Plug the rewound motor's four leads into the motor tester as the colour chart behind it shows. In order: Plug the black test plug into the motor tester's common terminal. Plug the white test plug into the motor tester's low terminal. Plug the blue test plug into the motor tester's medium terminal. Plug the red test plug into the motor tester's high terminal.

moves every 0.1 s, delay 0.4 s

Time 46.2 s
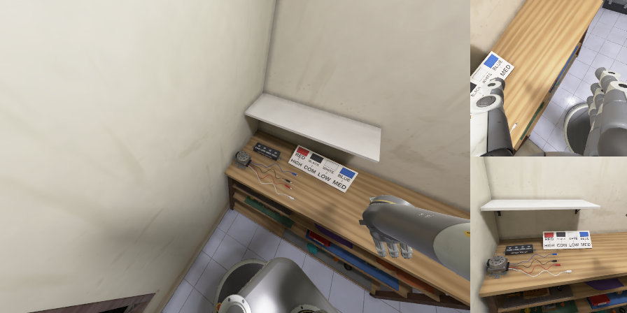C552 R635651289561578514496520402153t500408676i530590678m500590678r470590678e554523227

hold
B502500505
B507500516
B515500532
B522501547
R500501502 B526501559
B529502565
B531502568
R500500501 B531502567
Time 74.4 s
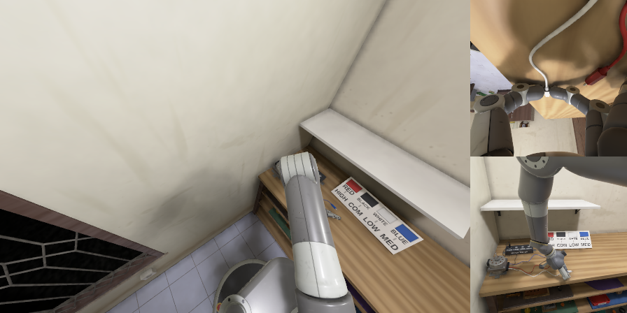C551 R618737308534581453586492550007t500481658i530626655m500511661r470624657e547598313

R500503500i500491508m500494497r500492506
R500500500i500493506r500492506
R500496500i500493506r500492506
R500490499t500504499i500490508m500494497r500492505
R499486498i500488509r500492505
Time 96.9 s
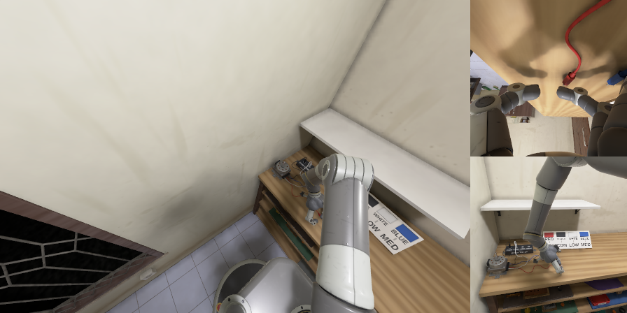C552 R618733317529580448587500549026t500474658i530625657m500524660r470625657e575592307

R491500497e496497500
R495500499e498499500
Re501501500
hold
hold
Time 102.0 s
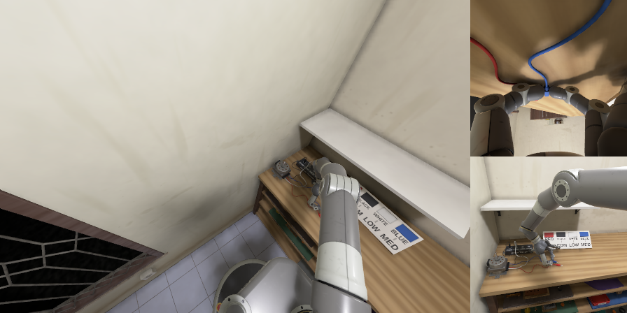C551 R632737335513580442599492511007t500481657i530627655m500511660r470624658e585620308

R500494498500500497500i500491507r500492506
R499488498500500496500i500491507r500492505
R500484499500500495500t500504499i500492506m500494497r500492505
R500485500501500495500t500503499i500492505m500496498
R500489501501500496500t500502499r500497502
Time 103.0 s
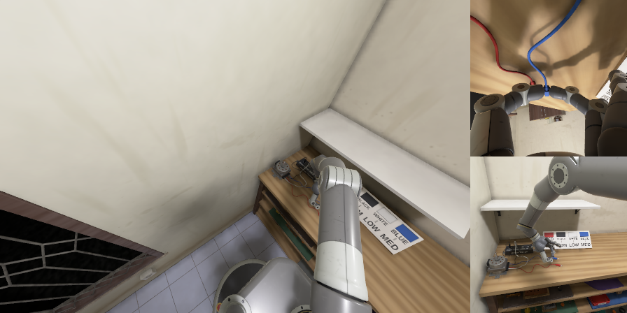C552 R632729335522579443597480511007t500481658i530608669m500511660r470605671e580609309

hold
R499495503500497495500t500504498i500499500m500494497
R499490506500494488500t500505498i500494504m500492496r500494504
R497489511500490481500i500492505m500491495r500492505e463492509
R497491516501487476500t500506497i500492505m500490494r500492505e453498510
R497493522505484474500t500507496i500493503m500488493r500493503e446500509
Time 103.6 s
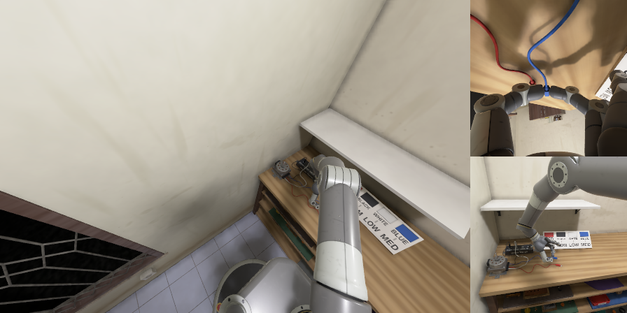C552 R632728335526578443597478513007t500481658i530609669m500511660r470609669e578608310

R499492526509481476500t500508495i500495502m500487492r500495502e448496505
R501490528515480488500t500509495i500495502m500486492r500496502e468477499
R502491528519481501500t500510494m500484490r500497502e487460493
R504491524521484509500e502454489
R503493520521486514500i500498501r500498501
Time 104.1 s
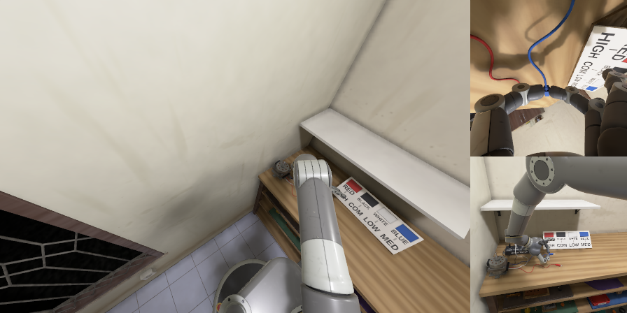C552 R632723346568562461573440532006t500481658i530598674m500510660r470598674e554606314

R503494517520488517500
R503494514519490517500
R504494513518490517500
R503495513517491516500
R503496512517493516500e509495497
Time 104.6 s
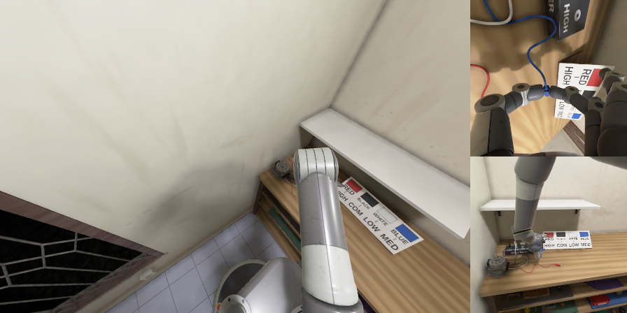C552 R634719359562578506574439529006t500481658i530595676m500510660r470595676e556585309

R503496513518493516500e521497495
R506495516520494517500e538499492
R507495519524494520500e554503487
R508494522526496522500e563510484
R508494525527499522500e564518482
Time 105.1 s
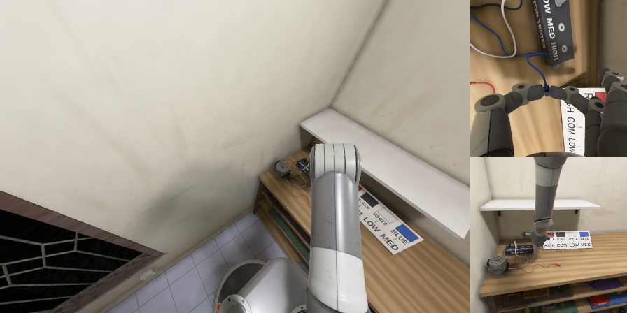C552 R634717366537585537585453524006t500481658i530595676m500510660r470595676e560579306

R507493529525504522500e556523483
R507494534522509522500e542526487
R506496536514514518500
R505499535505516514500
R503503528500513509500
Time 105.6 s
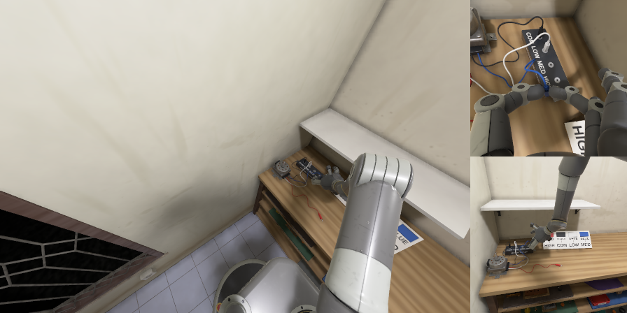C552 R636714381503565576598482511006t500481658i530595676m500510660r470595676e592585298

R502509518498508505500
R501510509498505503500
R500504503499502501500t500509495m500487493r500499500
Rt500508495m500488493
Rt500505497i500499501m500493496r500499500
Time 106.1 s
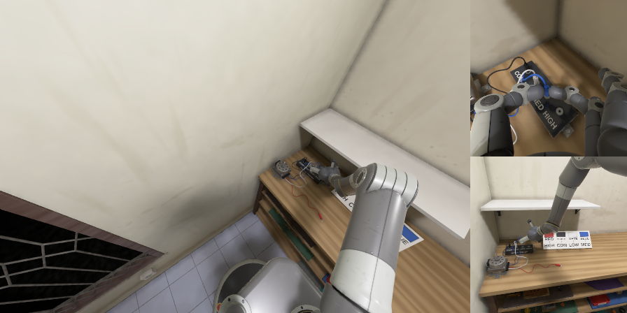C552 R639714397508558581599505487006t500481658i530595676m500510660r470595676e596594298

hold
R501502500i500499500
R502505500500500502500r500501500
R502507499
R501506499500500501500
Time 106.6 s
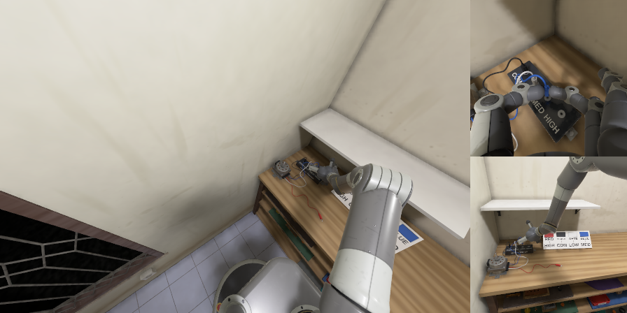C552 R639715398509559581599505486006t500481658i530594677m500510661r470594677e596595299

R499505500
R500504500
R500503500
R500502500
hold
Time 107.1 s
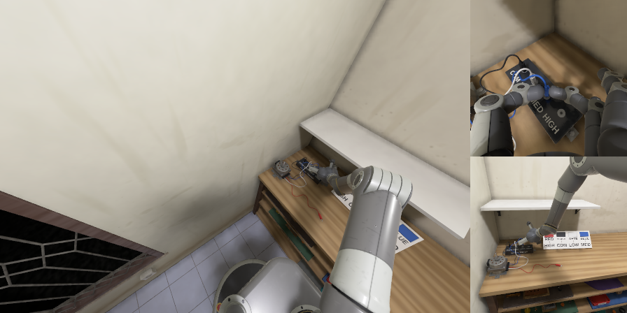C552 R639718398507559581599508486006t500481658i530593676m500510661r470595676e597597298

hold
hold
R500501500499501500500t500507496i500502500m500490494
R500502500i500501500
R500502500m500489494
R500503499500500501500t500508495m500488493
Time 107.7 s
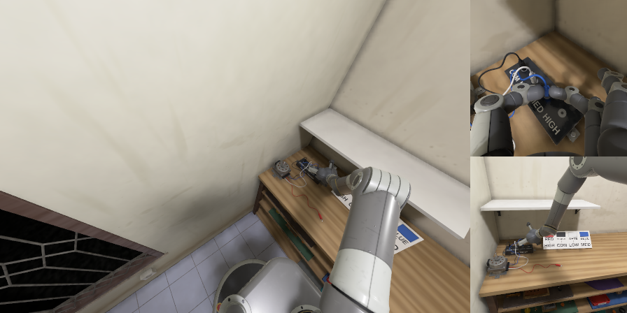C552 R639720398507559581599508485006t500481658i530593676m500510661r470595677e598598299

R500503499t500510495m500486492
R500503500t500511494m500484490
R500503501t500512493m500482489
R500503500t500513492m500480487
R500503499t500515491m500478485
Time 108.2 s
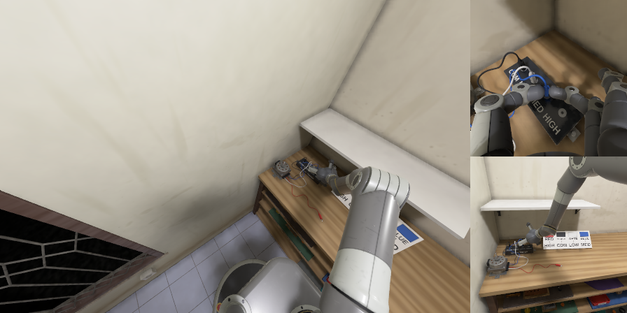C552 R639720398508559580598508485006t500481658i530594676m500510661r470595677e598599299

R500504500
hold
hold
hold
R500501500499500495500t500508496m500488494e488499507
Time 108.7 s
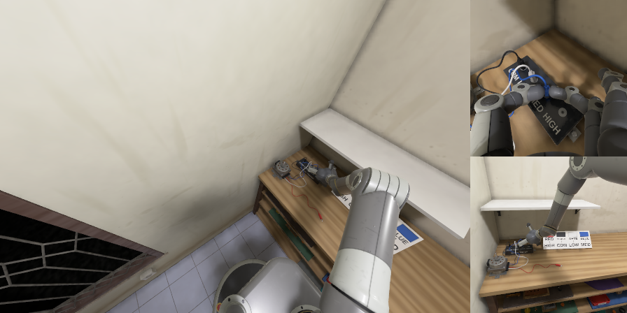C552 R639721398507559580598508485006t500481658i530594676m500511661r470595677e598599299

R500500500498500491500t500499500m500499500
R500499501499500493500t500498500m500501500
R500499500t500497500m500503500
R500498501500500500500t500496500m500505500
R498498503i500506497m500507500r500506497
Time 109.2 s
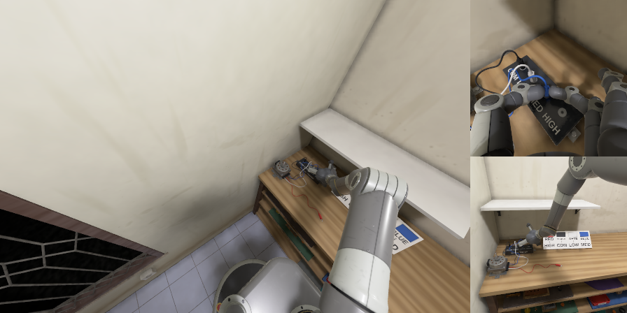C552 R639721398510560580599504485006t500481658i530594676m500510661r470595677e594599301

R498498503t500501500i500516491r500517491
R499499502i500517491m500503499r500520488
Ri500516490r500519487
Ri500515489r500514490
Ri500512491r500510492
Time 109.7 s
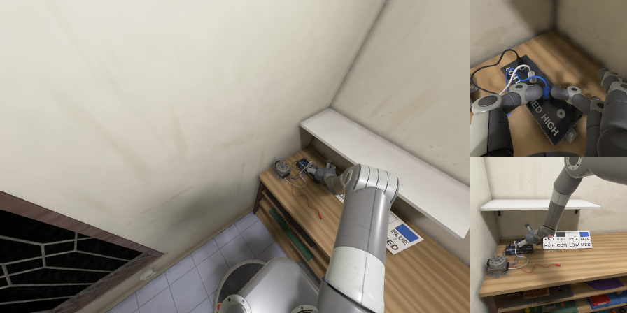C552 R639720399512560579599500485015t500477658i530597675m500516661r470597675e593598302

Ri500509493r500506495
Rt500505500m500496500
Rm500495500
Rt500505500m500495500r500501499
Rt500504500m500495500
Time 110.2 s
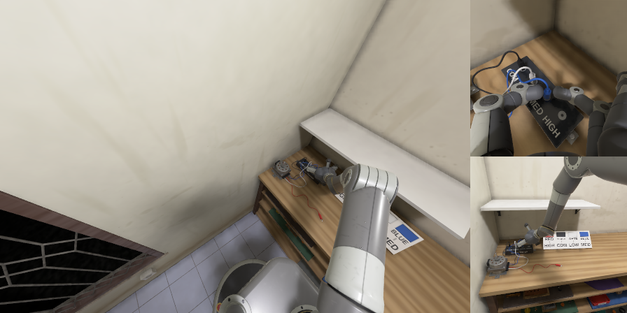C552 R639720399512560579599500485015t500480658i530622659m500518660r470622659e593598302

Rt500499500m500499500
Rt500506495i500498502m500488492r500497503
Rt500514490i500495504m500476483r500493506
Rt500520485i500491507m500468475
Rt500520486i500492506r500492506
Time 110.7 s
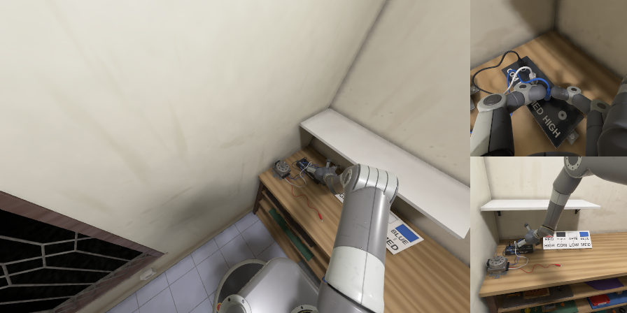C552 R639720399512560579599500485006t500484659i530625657m500513661r470624657e593598302

R500500500t500521485i500492506m500467475r500492506
Ri500492505r500492506
Ri500492505r500492505
Ri500492505r500492505
Ri500492505r500492505
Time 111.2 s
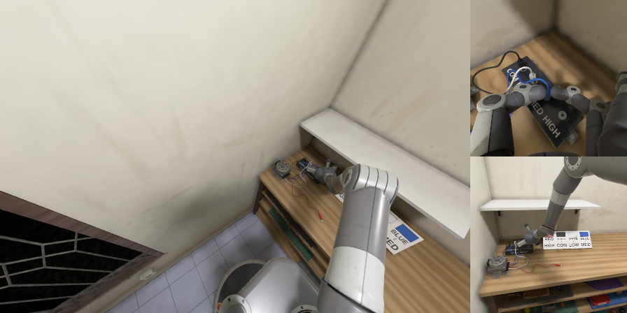C552 R639720399512560579599500485006t500484658i530616664m500513660r470616664e593598302

R500502500i500492505r500492505
R500505500i500492504r500493504
R500509499
R500513499i500496502
R500517499i500497501r500498500
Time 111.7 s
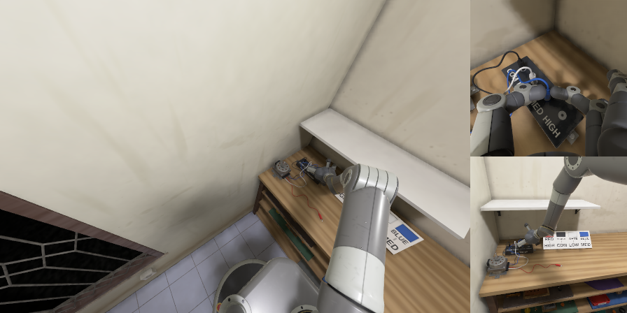C552 R639720399512560579599500485006t500484658i530604672m500513660r470604672e593598302

R500518499
R500522499t500521486r500498501
Rr500497501
R500522498
hold
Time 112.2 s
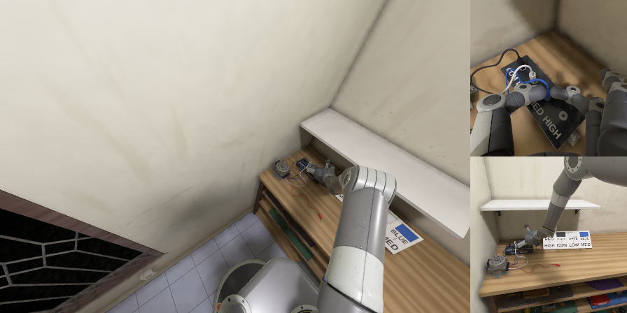C551 R639722401512559580599499485005t500484657i530596676m500512660r470597675e594601303

hold
R500524498
R500525498
R501527498
R501528498
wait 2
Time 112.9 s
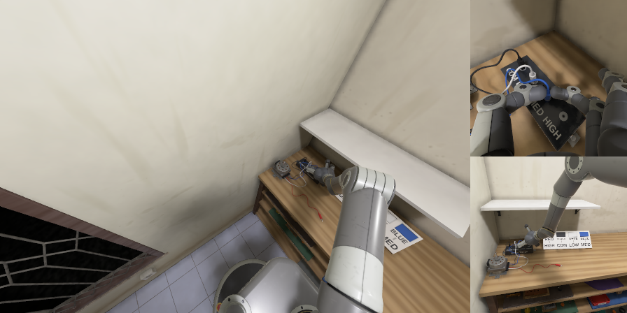C551 R639722401512558580599499485005t500485657i530595676m500513659r470594676e594601303

R501518499e498509503
R501508499e496500502
R501503500
R501500501
R501499501
hold
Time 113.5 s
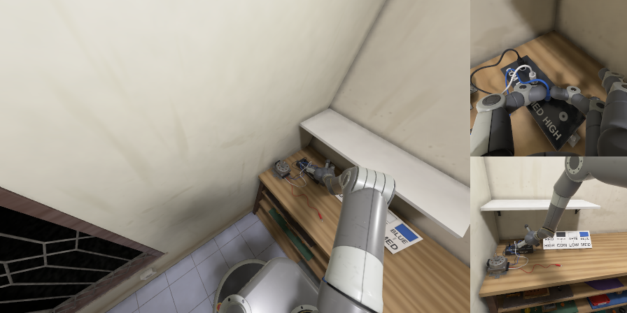C551 R639722401512559580599500485005t500484657i530595676m500512659r470594676e593600303

Rt500521486m500469476
hold
Rt500519488m500470478r500501500
R500502497t500512492i500508497m500479485r500509496
Rt500498498i500517491m500498496r500520489
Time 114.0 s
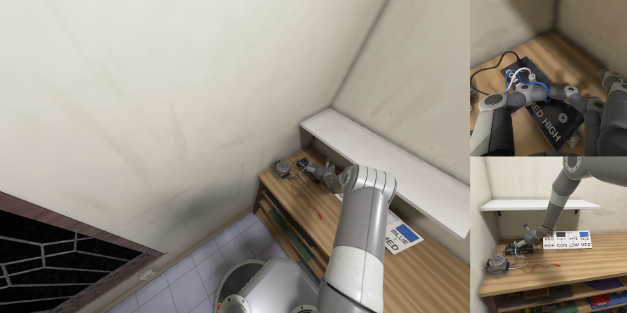C552 R639721400512560579599500485000t500487656i530595676m500509659r470594676e592600302

Rt500488502i500522487m500513501r500522486
R500502497t500486502i500516489m500516501r500522484
R500500496t500487502i500514489m500516502r500513490
R499497496t500494501i500509492m500507501
R499494493t500498500m500501500r500503498
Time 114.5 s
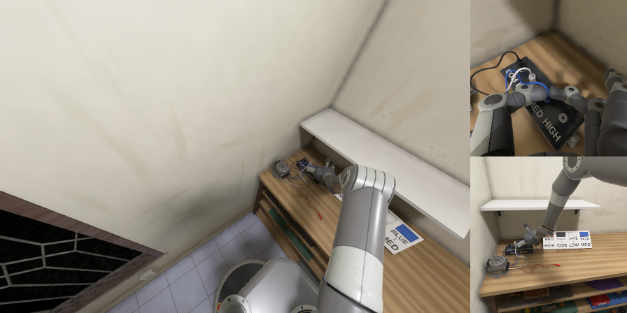C552 R639721400512560579599499485004t500484656i530610668m500511658r470611668e592600302

R498492491
R498491489t500501500
R498492489m500499500
R500493492
R500496494
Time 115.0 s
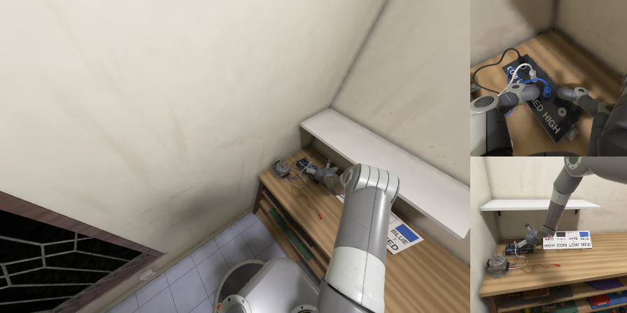C552 R638719397512560579599500485028t500473658i530624657m500524660r470625657e592596301

hold
hold
R500500500
hold
R499499498
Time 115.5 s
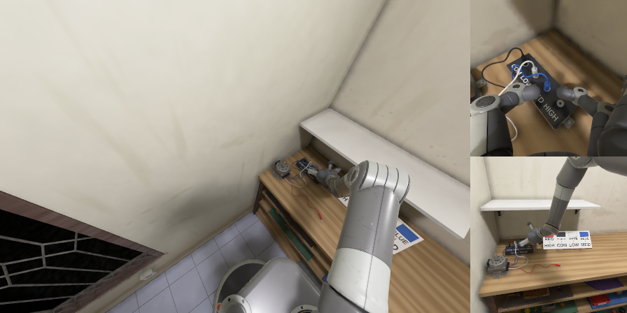C552 R638716393512560579599500485026t500474658i530625657m500524660r470625657e593592300

R498494489499500497500
R496489480497500493500
R494488473493499487500e466476507
R492491469489500482500
R492494469486502479500
R493497470485503478500e440490513
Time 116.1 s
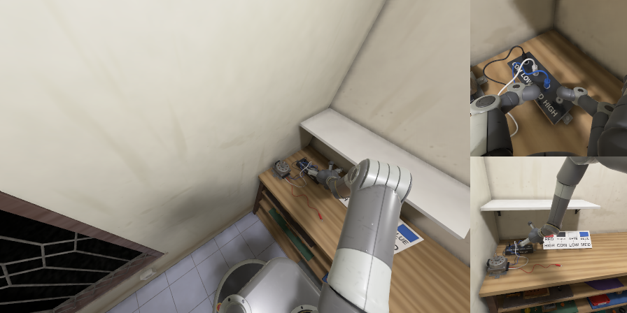C552 R637714388515561578599494485026t500474658i530625657m500524660r470625657e589587299

R494499473483504479500e441496510
R495501474481505481500e435504510
R493501477480506483500e430513509
R493501478479507484500e426524508
R494502479478508486500e422537505
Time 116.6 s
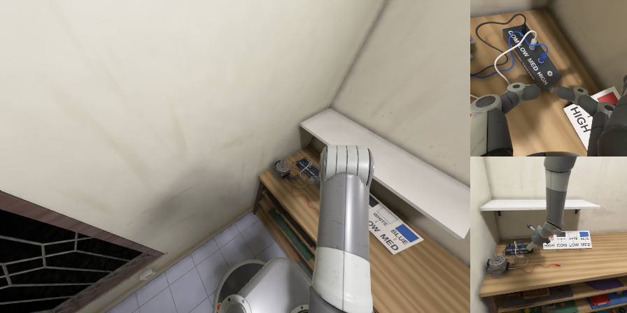C552 R634711371541568560589456489026t500474658i530625657m500524660r470625657e561579306

R494502481478509487500
R493502481476509489500
R493501481475509492500
R495502479475510495500
R496504477475510499500e496528503
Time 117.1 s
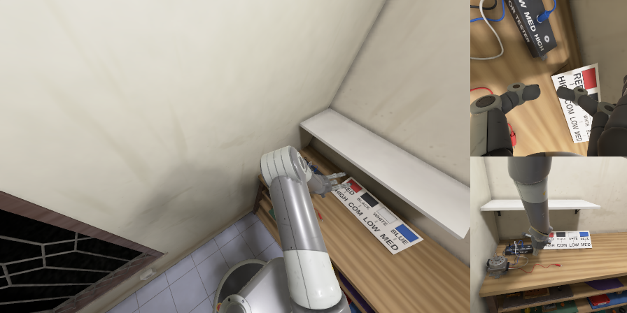C552 R632712359563571530575434501026t500474658i530625657m500524660r470625657e532588309

R496505476475509504500e513516507
R496505476476509509500e528505510
R497506475478507514500e539495511
R498506476481505518500e545487509
R499506477484504520500
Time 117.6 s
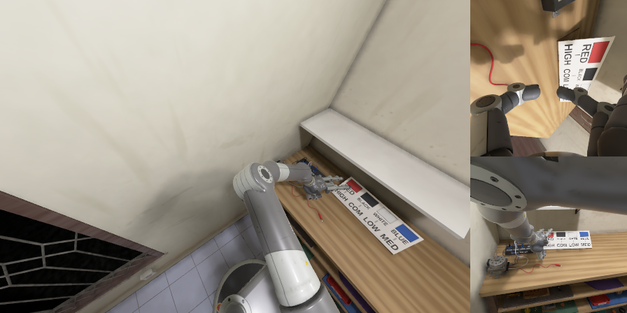C552 R629714345569570482572435523026t500474658i530625657m500524660r470625657e516608309

R499507479487502521500
R499508483491501520500
R499508487494500517500
R499510490496500512500
R499511493497500508500
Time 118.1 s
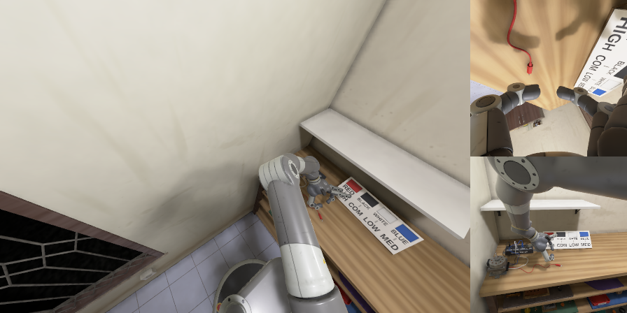C552 R626717331542577453590471533026t500474658i530625657m500524660r470625657e538603314

R500508496498500504500
hold
hold
hold
R500504500500502500500
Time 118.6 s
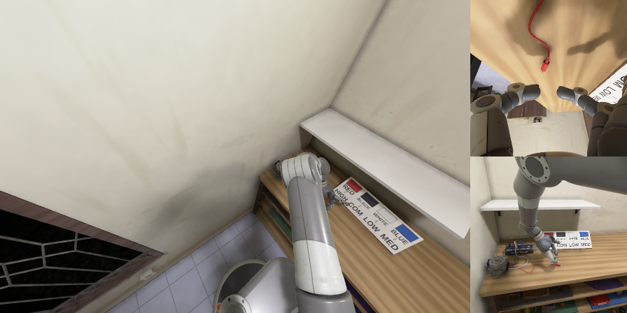C552 R626723326526580447593493535026t500474658i530625657m500524660r470625657e551603314

R500509500500505500500
R501512500500507501500
R501513500500507501500
R501515500500508500500
R501517500500509500500
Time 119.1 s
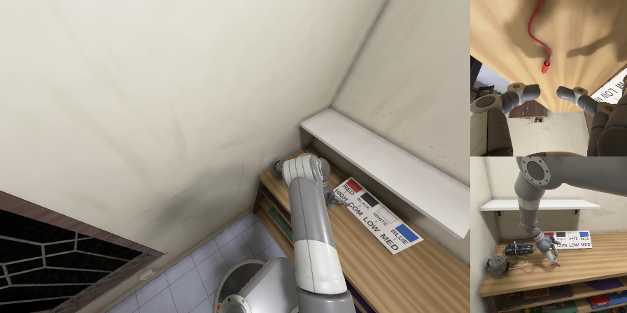C552 R626724327524580446595493532026t500474658i530625657m500524660r470625657e552605314

R501516500501506500500
R500514500501502500500
R499512499
R500509500
R501506500
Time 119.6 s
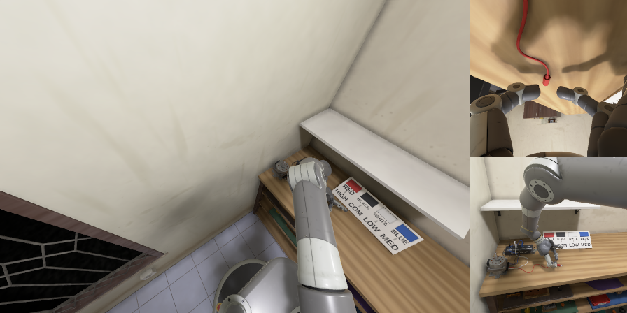C552 R626733327516580443598493518026t500474658i530625657m500524660r470625657e559614314

R500504500i500498502
R500504500i500498502
hold
hold
Rt500504501i500499501m500495500
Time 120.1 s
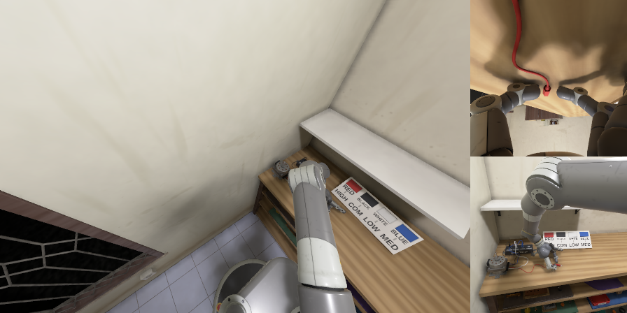C551 R626737327516581443598492518026t500474658i530626656m500524660r470625657e560617315

hold
Rm500495500
Rt500503500m500495500
Rm500495500
Rt500503500m500495500
R501503499t500503501m500495500
Rt500503501m500495500
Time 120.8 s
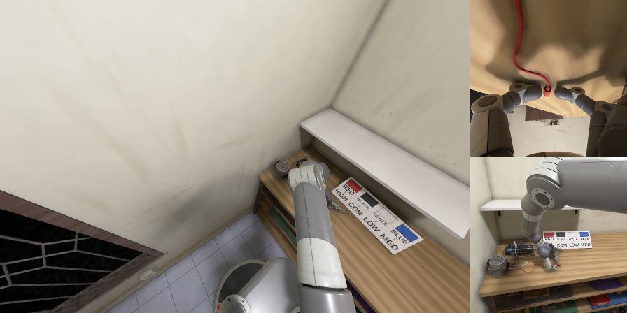C551 R626737327516581444598493518018t500478657i530626655m500519660r470625657e560617315

Rt500504501m500495500
Rt500504501m500495500
Rt500499500i500498502m500498499
Rt500501499i500494505m500495497r500497502
Rt500502498i500493506m500494495r500492507
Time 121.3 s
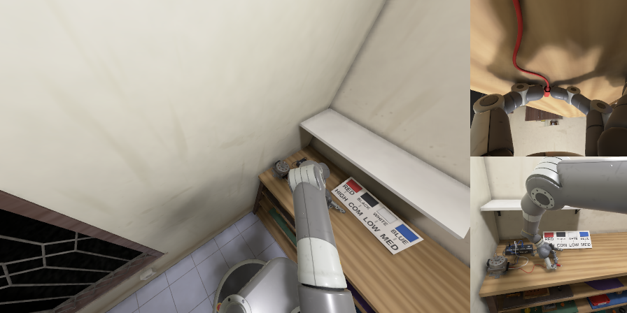C552 R626737327516581444598492517007t500481657i530626655m500511660r470625657e560617315

Ri500493506
R500502499t500504499i500493506m500494497r500492506
R500498499i500493506r500492506
R499493498i500493506r500492506
R499488498t500505498i500492506r500492505
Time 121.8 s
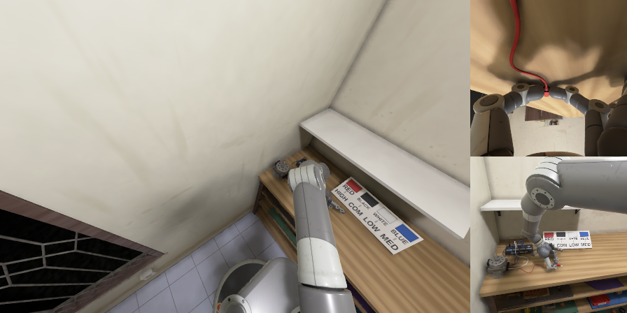C552 R626737327517581444598492518007t500480657i530625656m500510660r470620661e560617315

R500485500i500492506r500493504
R501485500t500503498i500492506m500496498r500498501
R500489499t500502499i500492505r500499500
R500493500i500492505m500497498
Ri500496502r500501499
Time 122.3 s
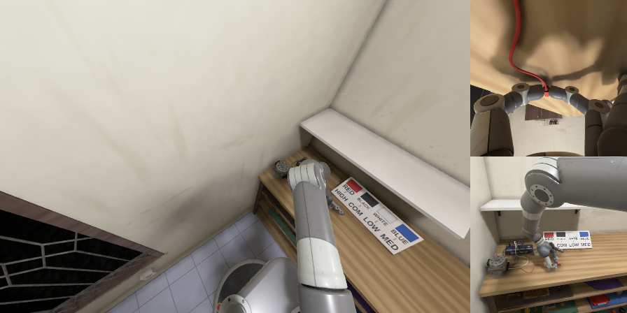C552 R626733327516581444598493518006t500481658i530617663m500510660r470608670e559613315

Ri500501500r500503498
hold
Ri500502499r500503498
hold
R500495503501500498500t500504498i500499500m500494497r500501500
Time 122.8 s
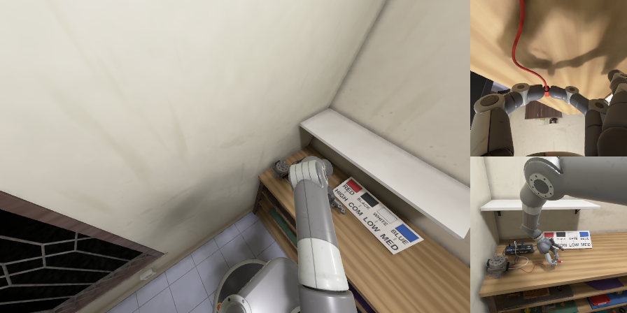C552 R626729327516581443598493518007t500481658i530607670m500511660r470606671e558610314

R501488508502500494500t500505497i500494504m500493496r500494503
R501484515505499489500t500506497i500492505m500492496r500492505
R502486523508496484500i500492505r500492504
R502489528510494482500t500507496i500494503m500490495r500492504
R502492529513492482500t500508496i500495502m500488494e454500498
R504493528516489484500t500509495i500496502m500487492r500495502
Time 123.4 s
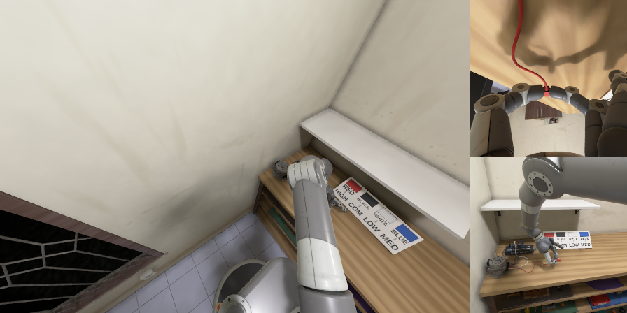C552 R626726328519581444598489518007t500481658i530608669m500511660r470608669e556609314

R504494527518487488500i500496502m500485491
R504495524519485493500t500510494m500484490r500498501
R504496520520484497500
R504497518520485500500
R504498515520485503500
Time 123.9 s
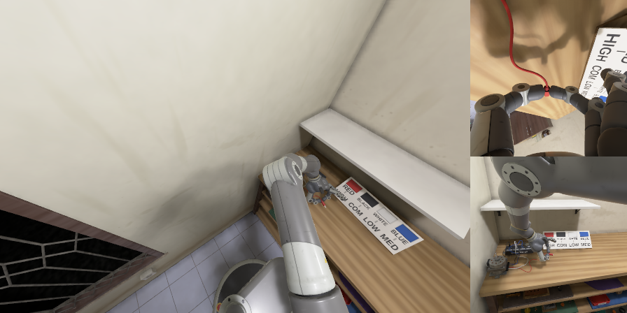C552 R629720345552580470585453523006t500482658i530597675m500511661r470596675e532605313

R505498513519485504500
R505497512518486506500
R504498512516487507500e571466485
R505497512516487508500e571475482
R504498511515488509500e569483480
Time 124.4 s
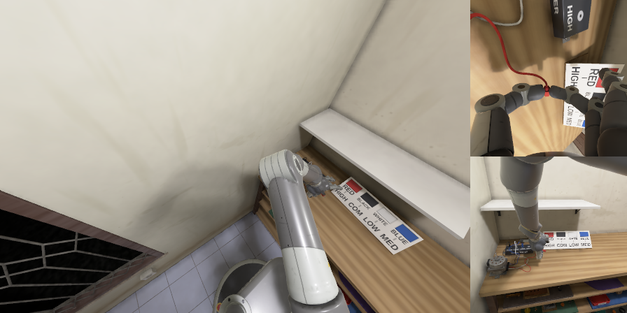C552 R631719356555582516577442526006t500482658i530595676m500511661r470595676e539587309

R504498511515488510500e569491478
R506498512516488512500e568499476
R506498513517488514500e566506475
R506498513516488514500e566513472
R506499512515489515500e563518469
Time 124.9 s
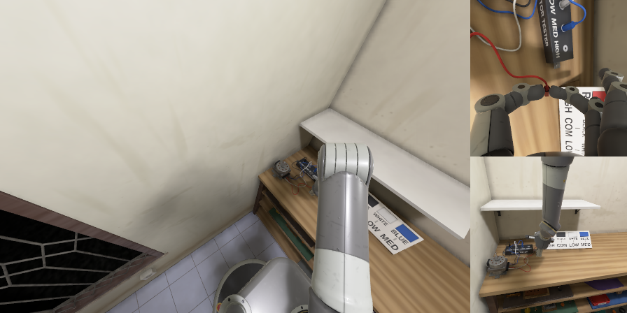C552 R633717364538578550578444528006t500482658i530595676m500511661r470595676e574576301

R508498514515491517500
R510497517514492520500
R512496519512496522500
R513496520508501523500
R513496520503506522500
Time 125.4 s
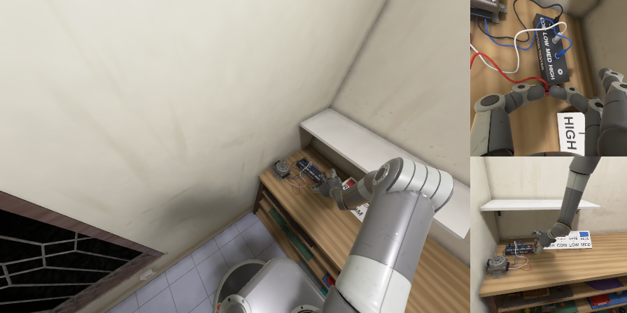C552 R635716372507565575585457530006t500482658i530595676m500511661r470595676e606583287

R513497519497510519500
R511498516494512515500
R509498513494512511500
R509500510495510507500
R509503507496507504500
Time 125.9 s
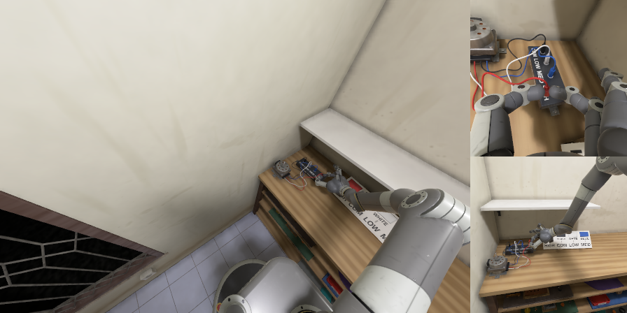C552 R640714383485552584597489523006t500482658i530595676m500511661r470595676e619596280

R505504504498504502500
R502502502t500509496i500499500m500486492r500499501
Rt500506497i500498500m500490494
Ri500499500m500491495
hold
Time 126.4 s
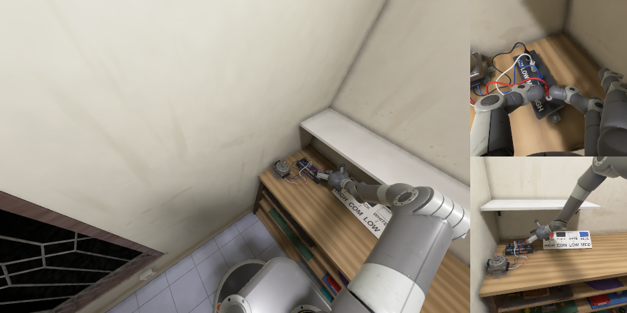C552 R646715389491558581600507506006t500482658i530595676m500511661r470595676e617597282

R500502499i500501500
R499505499499500501500
R499507499
R500506500
R500505500
